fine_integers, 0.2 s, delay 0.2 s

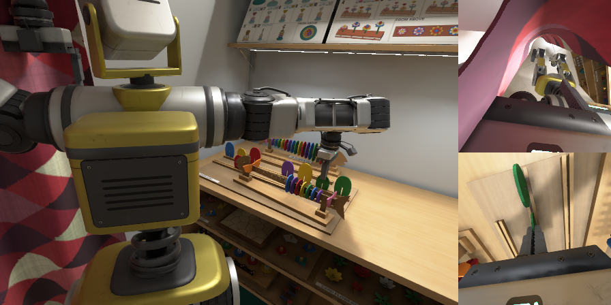R 311 -618 78, 0 0 -100, -63 78 0, 3. L 186 213 433, 0 0 -100, 0 -100 0, 110. Base. Camera -441 -54 520, 90 -21 -38, -21 -98 3
31106,-61813,7850,-10428,29607,-51,332,18584,21280,43301,-31415,-27,-25,11000,0,0,0

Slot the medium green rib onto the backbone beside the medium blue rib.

30781,-60266,13116,-12881,28659,-30,0,18604,21240,43308,-31411,-27,-21,11000,-9,0,0
